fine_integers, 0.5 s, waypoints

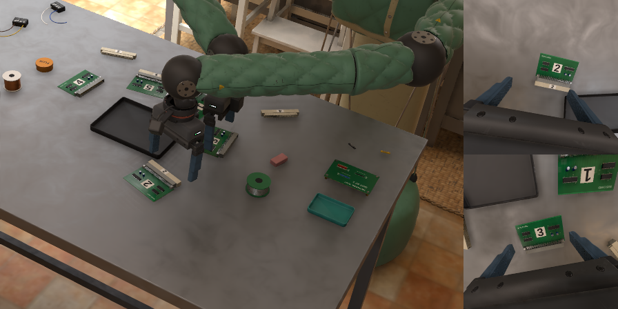R 822 -83 40, 0 0 -100, -99 -16 0, 110. L 1006 -81 72, 8 -1 -100, -18 -98 -1, 110. Camera 2033 610 1153, -67 -36 -65, -54 83 10
82249,-8257,3994,-23906,20340,-2,10978,100648,-8081,7184,31249,-2887,1199,10977

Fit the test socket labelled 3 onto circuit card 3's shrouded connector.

82047,-8154,1199,-23995,20232,20,10978,100666,-8078,7173,31241,-2894,1191,11000
